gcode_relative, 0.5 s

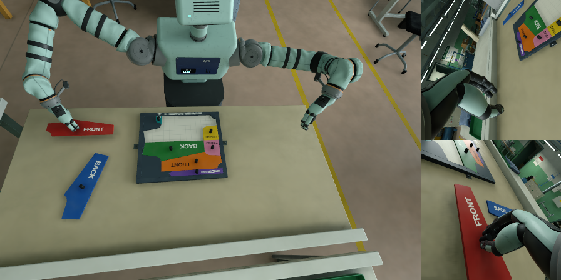R 334 -525 879, 0 0 -100, 86 52 0, 5, tips 13 29 104, 20 48 106, 5 45 105. L 493 366 1085, 28 9 -96, -56 83 -9, 24, tips 13 -21 104, 20 -58 106, 6 -58 105. Base. Camera 852 -103 1692, -46 15 -88, 12 99 11

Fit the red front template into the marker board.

T1 G91 G1 X11.3 Y13.7 Z22.3 A-0.1 B-0.4 C6.5 S0.0
T1 M100 (thumb) 0.1 -1.4 0.6
T1 M100 (middle) 0.8 1.3 1.1
T2 G91 G1 X0.0 Y0.0 Z0.0 A0.0 B0.0 C0.0 S24.4
